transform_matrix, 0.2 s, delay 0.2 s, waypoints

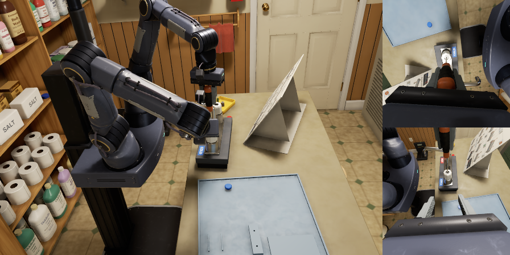R 390 -247 280, 0 71 -71, 100 0 0, 58. L 400 -56 293, 0 -1 -100, -96 27 0, 29. Base. Camera 489 -1052 867, -14 81 -57, 99 10 -10
right matrix: -0.004 1.000 -0.001 0.390 0.708 0.004 0.706 -0.247 0.706 0.002 -0.708 0.280; gripper: 0.058
left matrix: -0.273 -0.962 -0.002 0.400 -0.962 0.273 -0.005 -0.056 0.005 0.001 -1.000 0.293; gripper: 0.029
base: 0.000 0.000 0.000

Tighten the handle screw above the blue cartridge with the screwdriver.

right matrix: -0.005 1.000 -0.005 0.390 0.706 0.007 0.708 -0.247 0.708 -0.001 -0.706 0.281
left matrix: -0.648 -0.762 0.004 0.399 -0.762 0.648 0.002 -0.056 -0.004 -0.001 -1.000 0.288; gripper: 0.000
